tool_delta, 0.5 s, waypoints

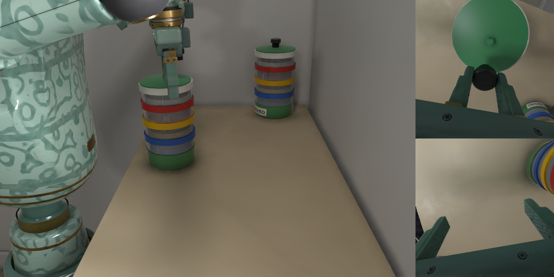R -85 226 800, 1 100 0, -17 0 98, 110. L -83 194 1010, 1 100 0, -4 0 100, 32. Base. Camera 1324, -1 40 92, 100 4 0

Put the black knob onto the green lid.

R500500500500500500500 L536502508500501504490 B500500500
